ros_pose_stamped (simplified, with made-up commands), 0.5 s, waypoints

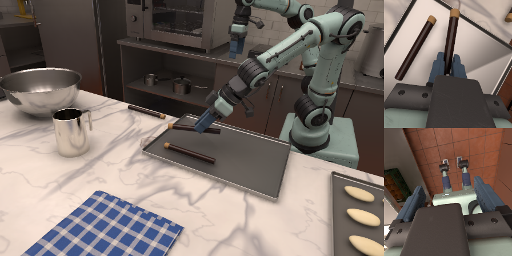R 296 26 198, 0 0 -100, 0 -100 0, 94. L 245 512 68, 54 20 -82, 35 -94 0, 17. Camera -8 1160 448, 35 -80 -49, -90 -43 7
right_pose: {position: {x: 0.2961, y: 0.0258, z: 0.1976}, orientation: {x: -1.000, y: 0.000, z: 0.000, w: 0.000}}
right_gripper: {position: 0.0940}
left_pose: {position: {x: 0.2445, y: 0.5118, z: 0.0677}, orientation: {x: -0.937, y: -0.172, z: -0.299, w: 0.053}}
left_gripper: {position: 0.0172}

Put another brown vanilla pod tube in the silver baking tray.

right_pose: {position: {x: 0.2962, y: 0.0261, z: 0.1976}, orientation: {x: -1.000, y: 0.000, z: 0.000, w: 0.000}}
left_pose: {position: {x: 0.2253, y: 0.4950, z: 0.0253}, orientation: {x: -0.946, y: -0.126, z: -0.297, w: 0.040}}
left_gripper: {position: 0.0133}
